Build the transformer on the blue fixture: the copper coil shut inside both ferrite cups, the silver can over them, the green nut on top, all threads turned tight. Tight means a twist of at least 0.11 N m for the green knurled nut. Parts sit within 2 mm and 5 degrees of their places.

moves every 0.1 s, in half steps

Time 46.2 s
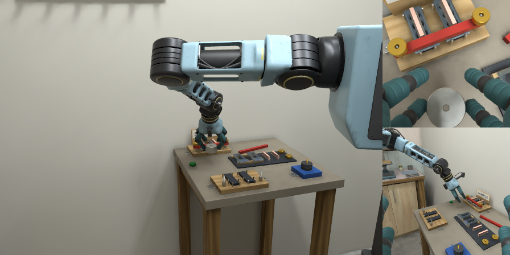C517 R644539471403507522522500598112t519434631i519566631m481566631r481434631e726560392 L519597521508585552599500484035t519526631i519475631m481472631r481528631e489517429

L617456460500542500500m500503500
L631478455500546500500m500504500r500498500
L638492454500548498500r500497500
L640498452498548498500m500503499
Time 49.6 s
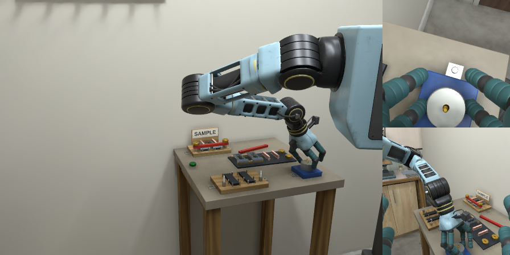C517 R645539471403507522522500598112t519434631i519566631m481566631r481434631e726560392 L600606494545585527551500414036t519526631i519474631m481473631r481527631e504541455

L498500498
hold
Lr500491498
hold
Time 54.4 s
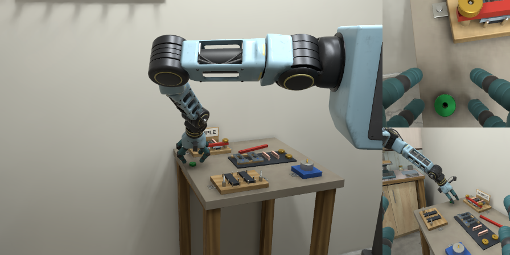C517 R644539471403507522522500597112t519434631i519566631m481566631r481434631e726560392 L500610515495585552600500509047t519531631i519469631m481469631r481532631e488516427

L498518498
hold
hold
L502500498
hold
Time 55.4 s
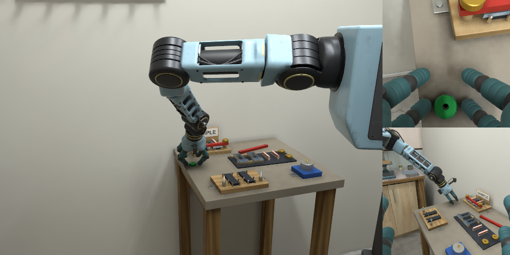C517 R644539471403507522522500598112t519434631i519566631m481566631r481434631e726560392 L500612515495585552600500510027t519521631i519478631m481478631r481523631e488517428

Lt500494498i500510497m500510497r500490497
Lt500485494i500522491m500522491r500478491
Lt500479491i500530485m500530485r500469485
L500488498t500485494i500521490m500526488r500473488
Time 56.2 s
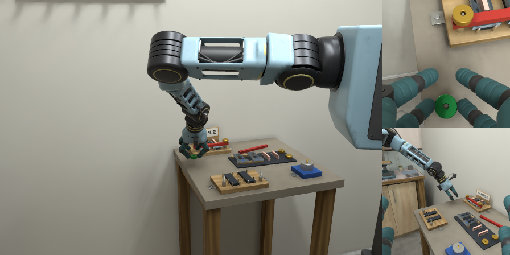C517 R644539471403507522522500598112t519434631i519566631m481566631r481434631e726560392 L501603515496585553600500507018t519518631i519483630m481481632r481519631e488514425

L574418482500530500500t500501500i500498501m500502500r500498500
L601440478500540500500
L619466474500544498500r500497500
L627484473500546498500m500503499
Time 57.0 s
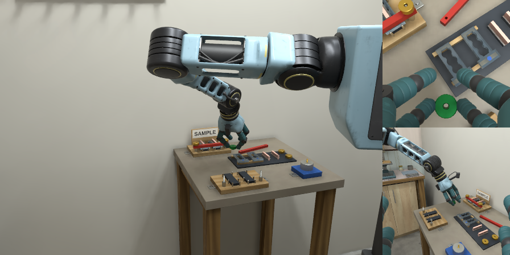C517 R644539471403507522522500598112t519434631i519566631m481566631r481434631e726560392 L539593507520585549592501460019t519518631i519482631m481481632r481519632e488512424

L632498469500546498500m500504499r500496499
L632498469500546498500
L632498469500546498500r500496498
L632500468500546500500m500504498
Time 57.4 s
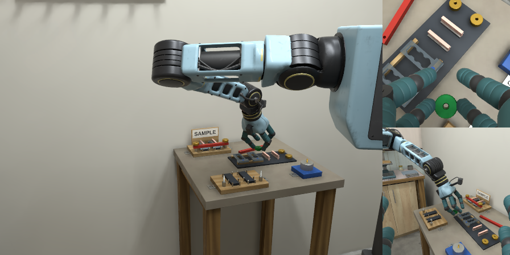C517 R644539471403507522522500597112t519434631i519566631m481566631r481434631e726560392 L561593503533585542578500438019t519518631i519482631m481481632r481518632e489518431

L630498467500546500500m500505498
L630498469500546500500r500496498e531554574
L630498469500544498500
L626500471500540498500r500495499
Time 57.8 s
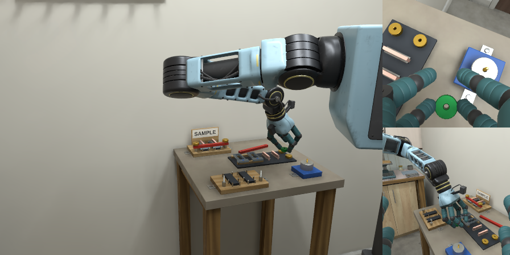C517 R645539471403507522522500597112t519434631i519566631m481566631r481434631e726560392 L583593498542585532560500420019t519518631i519482631m481482631r481519631e494528443

L616506472500530498500r500495499
L595512476500520500500
L566520483
L537520488m500505499r500494499
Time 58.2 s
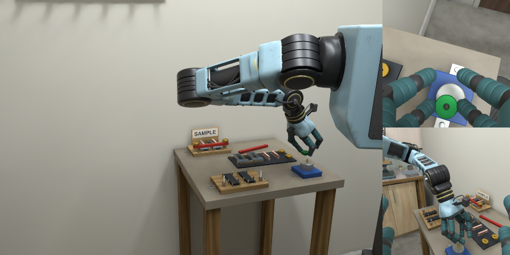C517 R645539471403507522522500597112t519434631i519566631m481566631r481434631e726560392 L598596494545585527551500414019t519518631i519482631m481482631r481519631e501536453

Lr500494498
hold
Lm500506498r500494498
hold
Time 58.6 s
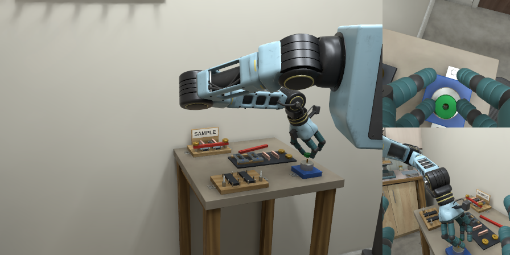C517 R645539471403507522522500598112t519434631i519566631m481566631r481434631e726560392 L599597494545585527551500414019t519518631i519482631m481481631r481518631e503538455

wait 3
L498500498m500507498
hold
Lr500494498
hold
hold
L500502500
L500506500r500493499
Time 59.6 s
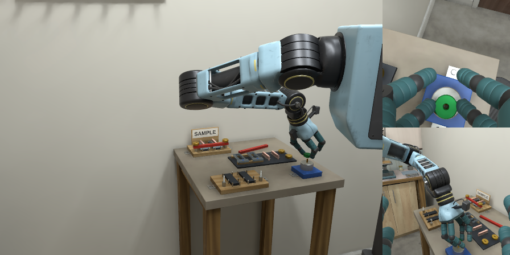C517 R645539471403507522522500598112t519434631i519566631m481566631r481434631e726560392 L599597494545585527551500414019t519518631i519482631m481482631r481518631e503538455

L500512500
L500516498m500508498
L500518498r500493498
L500516498
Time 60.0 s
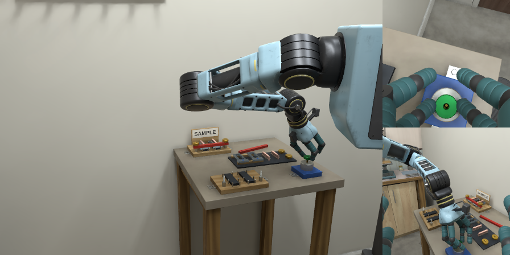C517 R645539471403507522522500598112t519434631i519566631m481566631r481434631e726560392 L599599494546585527551500414019t519518631i519482631m481482631r481518632e503539455

hold
Lr500492497
hold
hold
L498498498498498502500t500507500i500493500m500500498r500500497
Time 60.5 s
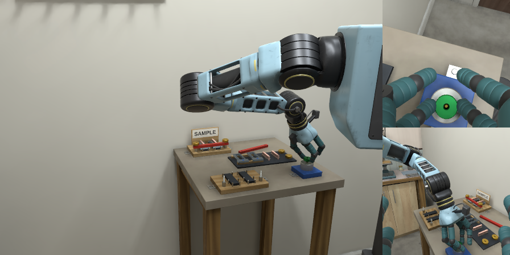C517 R645539471403507522522500598112t519434631i519566631m481566631r481434631e726560392 L599601494545585527551500414020t519518631i519482631m481482631r481518631e503540455

L498498500495494506500m500498498r500501498
L500498502488482515500t500505500m500497498r500502498
L504500504481468526500m500497499r500502499
L503502508472448535500m500496501r500502500
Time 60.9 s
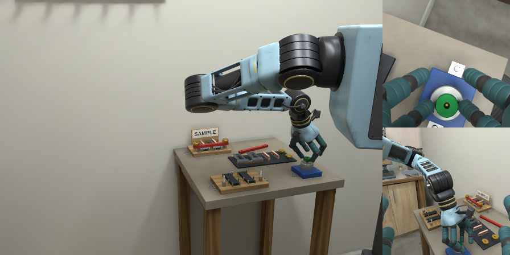C517 R644539471403507522522500597112t519434631i519566631m481566631r481434631e726560392 L599601495534591525561499420032t519524631i519476631m481479629r481521629e506541458

L501504510464428538500m500496502r500503501
L497504512458406534500e586522563
L493504511457388528500r500502501
L485502508458372520500
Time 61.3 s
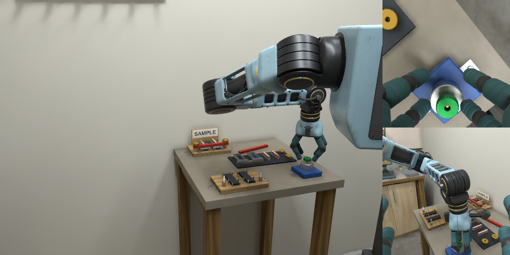C517 R645539471403507522522500597112t519434631i519566631m481566631r481434631e726560392 L598602497507599512593498463033t519524631i519476631m481476631r481524630e519545468

L481502504463362510500r500501501
L478502500476356503500
L477502494488354501500
L477500490496354502500
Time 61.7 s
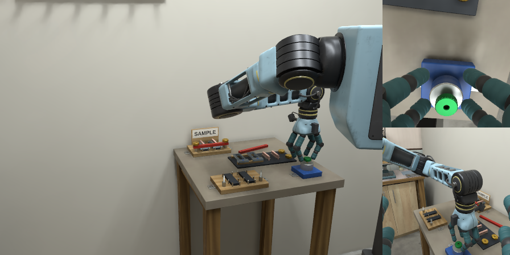C517 R645539471403507522522500597112t519434631i519566631m481566631r481434631e726560392 L595603496500600500591500542033t519524631i519476631m481475631r481524631e523549469

L480500484500354500500
L484500480500354500500
L488500479500354500500
L492498477500354502500
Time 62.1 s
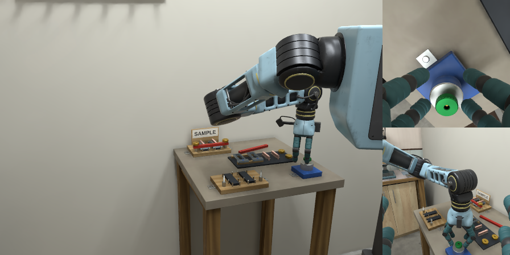C517 R645539471403507522522500598112t519434631i519566631m481566631r481434631e726560392 L592603494500600500530500596033t519524631i519476631m481475631r481524631e521552465

L496498477500354502500
L502498476500354502500
L506500477500354500500
L510500477500354500500
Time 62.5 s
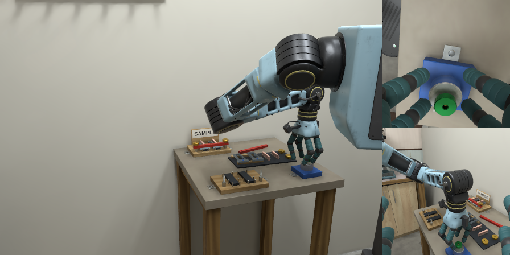C517 R645539471403507522522500598112t519434631i519566631m481566631r481434631e726560392 L593602490500600500449500586033t519524631i519476631m481475631r481524631e522557462

L514500479500354500500e517526488
L518500486500352500500e521524492
L519500488500360500500
L515500493500400500500
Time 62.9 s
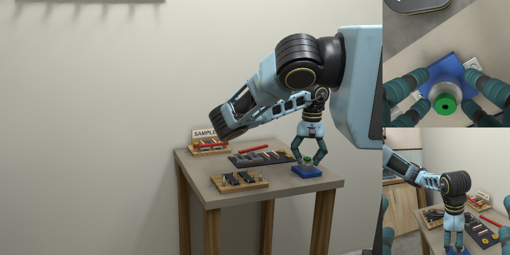C517 R645539471403507522522500598112t519434631i519566631m481566631r481434631e726560392 L596603488500600500403500523033t519524631i519476631m481475631r481524631e525561460

L509500495500444500500
hold
hold
hold
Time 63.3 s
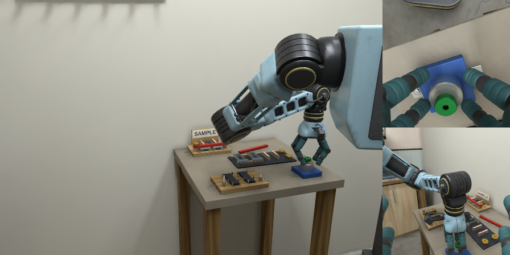C517 R645539471403507522522500598112t519434631i519566631m481566631r481434631e726560392 L596603488500600500400500507033t519524631i519476631m481475631r481524631e527563459

hold
Lm500506501r500494501
Lm500514496r500486496
Lm500514496r500486496
Lm500514495r500486495
Lm500514495r500486495
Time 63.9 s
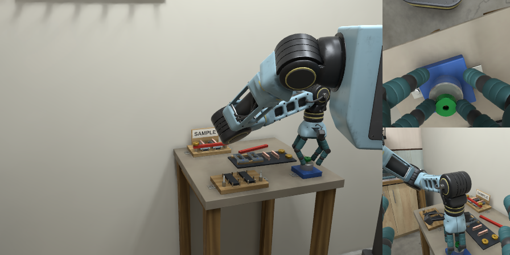C517 R645539471403507522522500598112t519434631i519566631m481566631r481434631e726560392 L596603488500600500400500507033t519524631i519476631m481482631r481517630e527563459

hold
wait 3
L496498500500520500500
L494498501500544500500
L489498505500580500500
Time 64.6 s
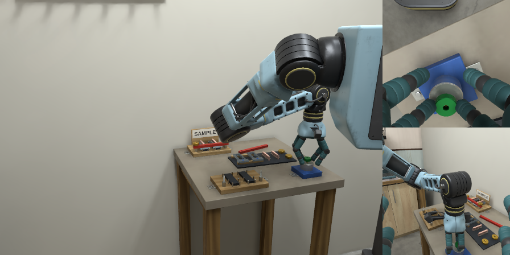C517 R645539471403507522522500598112t519434631i519566631m481566631r481434631e726560392 L596603488500600500402500521033t519524631i519476631m481482631r481518631e526562459

L485498508500612500500
L483498510500634500500
L484498514500644500500
L488498519500646498500
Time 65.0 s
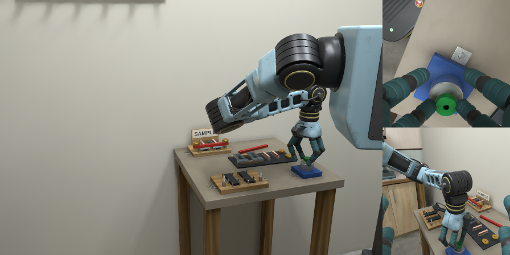C517 R645539471403507522522500598112t519434631i519566631m481566631r481434631e726560392 L593603490500600500442500581033t519524631i519476631m481482631r481518631e523557462

L490498519500646498500
L496498522500648498500
L500498522500648500500
L506498521500648500500
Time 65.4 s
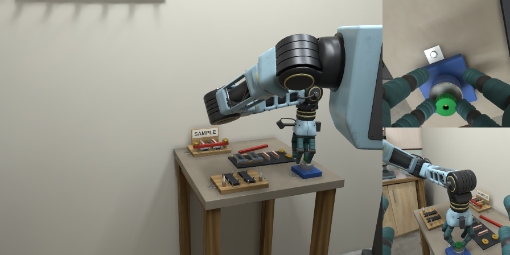C517 R645539471403507522522500597112t519434631i519566631m481566631r481434631e726560392 L592603493500600499522501598033t519524631i519476631m481482631r481517631e521552465

L510498519502646500500
L514498516500646498500
L517498512500646498500
L519498508500646498500
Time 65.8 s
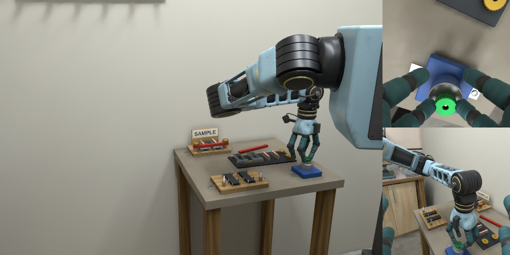C517 R645539471403507522522500597112t519434631i519566631m481566631r481434631e726560392 L595603496500600500587500549033t519524631i519476631m481482631r481517631e523548469

L522498504500648498500
L522498500500648498500
L521498496500648500500
L519498490500646500500
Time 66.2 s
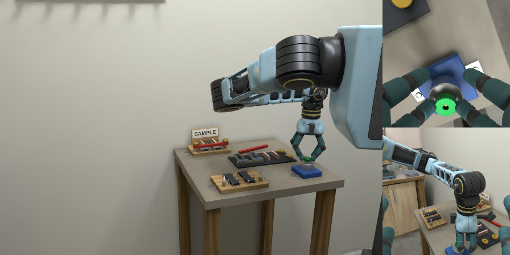C517 R645539471403507522522500597112t519434631i519566631m481566631r481434631e726560392 L598603497500600500595500468033t519524631i519476631m481482631r481517631e526545472

L517498488500646500500
L514498483500646498500
L510498481500648498500
L506498479500648498500
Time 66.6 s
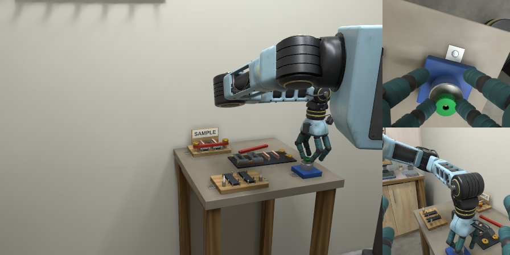C517 R645539471403507522522500598112t519434631i519566631m481566631r481434631e726560392 L601603494500600500540500408033t519524631i519476631m481482631r481517631e527542474

L502498478500646500500
L498498478500646500500
L494498477500646500500
L488498479498648500500
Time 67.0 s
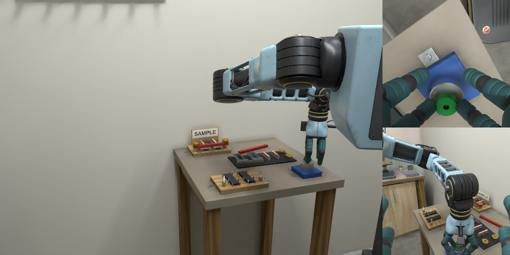C517 R645539471403507522522500598112t519434631i519566631m481566631r481434631e726560392 L601603490500600500459501409033t519524631i519476631m481482631r481518631e527539475

L486498482498640500500
L487498489500600500500
L493498493500556500500
L496498498
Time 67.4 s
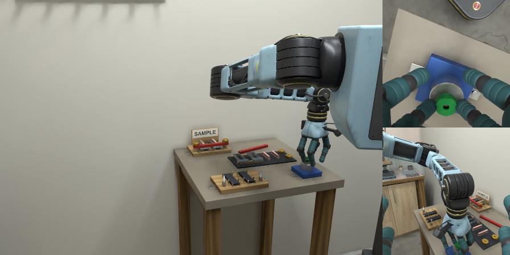C517 R645539471403507522522500598112t519434631i519566631m481566631r481434631e726560392 L599603489500600500418500443033t519524631i519476631m481482631r481518631e525537475

hold
hold
hold
L500498500500496500500m500507498r500493498
L500498500500488500500m500499500r500499500
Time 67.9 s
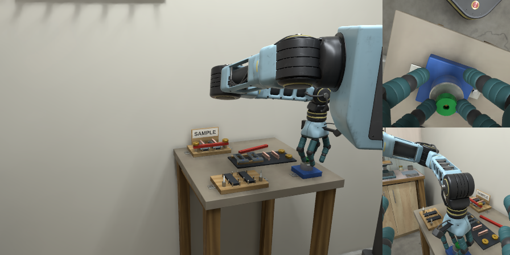C517 R645539471403507522522500598112t519434631i519566631m481566631r481434631e726560392 L599603489500600500417500444033t519524631i519476631m481482631r481518631e525536475

L504498502500470500500t500502500i500498500m500498500r500502500
L506500505500446500500t500503500i500497500m500496500r500503500
L507500511502410500500t500502500i500498500
L508500515502378500500m500498500
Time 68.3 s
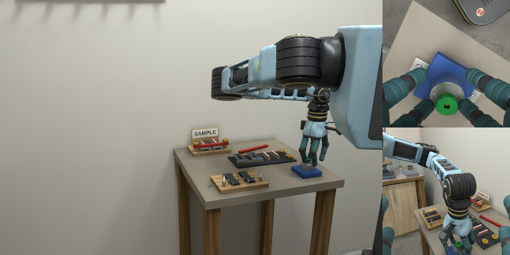C517 R645539471403507522522500597112t519434631i519566631m481566631r481434631e726560392 L600603490500600500435500424037t519527631i519473631m481479631r481521631e526538475

L506500519500356500500
L504498521500348500500m500497500r500503500
L498498520500344500500m500496500r500505500
L494500519500344500500m500496500r500504500
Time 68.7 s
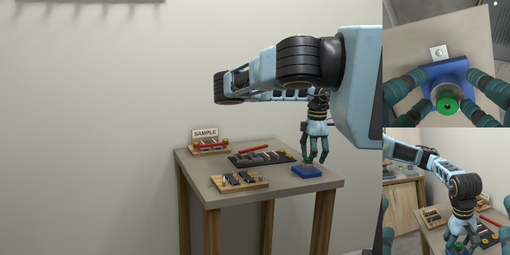C517 R645539471403507522522500597112t519434631i519566631m481566631r481434631e726560392 L601603493500600500513500401037t519527631i519473631m481476631r481524631e527541474

L488500519502344500500
L484500516502344500500
L479500512502344502500m500499500r500501500
L477498508500344500500
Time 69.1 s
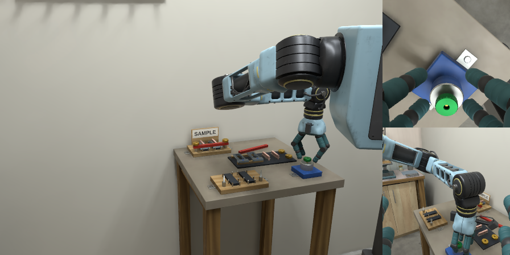C517 R645539471403507522522500598112t519434631i519566631m481566631r481434631e726560392 L599603496500600500585500448037t519527631i519473631m481474631r481526631e526544473

L476498503500344500500
L476500498500344500500
L477500494500344502500
L479500488500344502500
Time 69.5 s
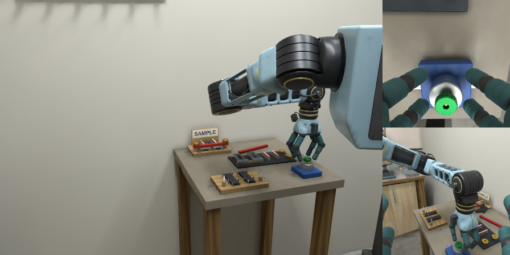C517 R645539471403507522522500598112t519434631i519566631m481566631r481434631e726560392 L595603497500600500594500533037t519527631i519473631m481474631r481527631e523547470

L482500484500344502500
L484500480502344500500
L488500477500344500500
L493498475500344500500
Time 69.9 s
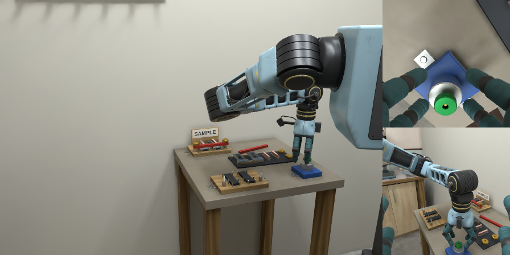C517 R645539471403507522522500598112t519434631i519566631m481566631r481434631e726560392 L593603494500600500534500594037t519527631i519473631m481474631r481527631e521550466

L499498474500344500500
L504500476500344502500
L510500477500344502500
L514500481500344500500
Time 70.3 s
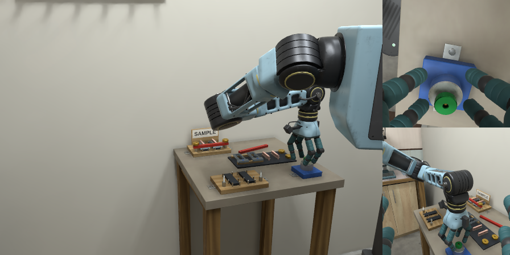C517 R645539471403507522522500598112t519434631i519566631m481566631r481434631e726560392 L593603490500600500448500585037t519527631i519473631m481474631r481527631e522556463

L518500484500344500500
L517500488500350500500
L513500491500392500500
L507500495500440500500
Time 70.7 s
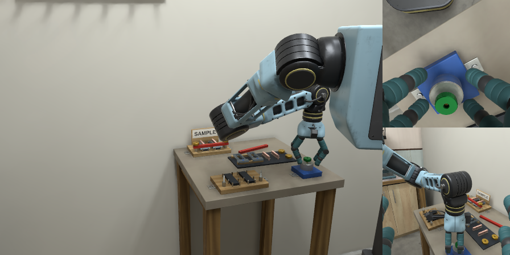C517 R645539471403507522522500598112t519434631i519566631m481566631r481434631e726560392 L596603488500600500402500520037t519527631i519473631m481474631r481527631e526562460

hold
hold
hold
hold
Lm500506502r500493502
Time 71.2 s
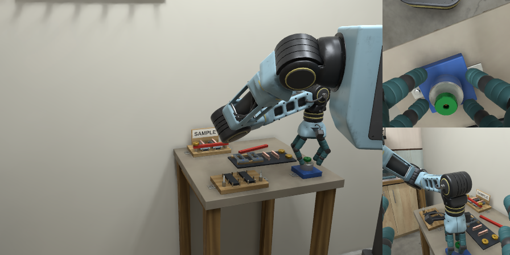C517 R645539471403507522522500598112t519434631i519566631m481566631r481434631e726560392 L596603488500600500401500510037t519527631i519473631m481474631r481527631e527563459

Lm500514497r500486497
Lm500514496r500486496
Lm500514496r500486496
Lm500514495r500486495
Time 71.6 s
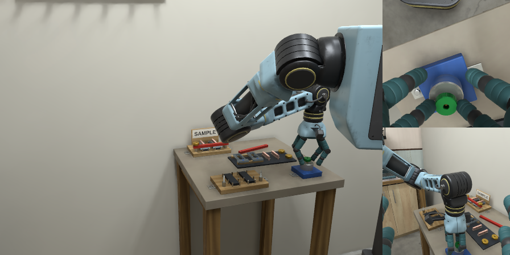C517 R645539471403507522522500598112t519434631i519566631m481566631r481434631e726560392 L596603488500600500401500510037t519527631i519473631m481482630r481518631e527563459

hold
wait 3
L496498498500518500500
L492498499500542500500
L488498503500580500500
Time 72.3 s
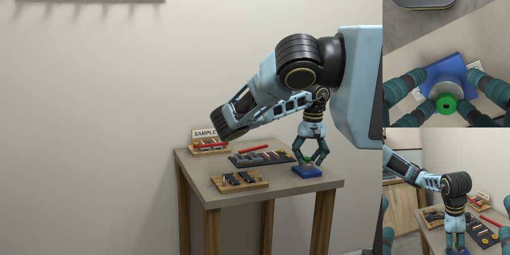C517 R645539471403507522522500598112t519434631i519566631m481566631r481434631e726560392 L596603488500600500403500524037t519527631i519473631m481482630r481518631e526562460

L483498504500612500500
L483498510500634500500
L483498512500644500500
L486498517500646500500
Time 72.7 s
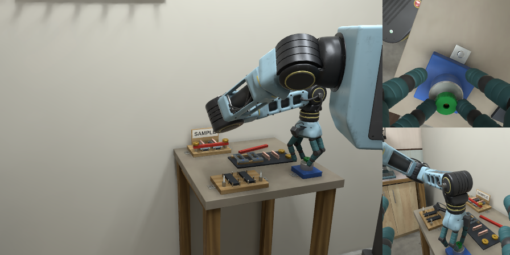C517 R645539471403507522522500597112t519434631i519566631m481566631r481434631e726560392 L593603490500600500445500583037t519527631i519473631m481482630r481518631e523556462

L490498519500648500500
L494498519500648500500
L498498522500648498500
L504498521500646498500
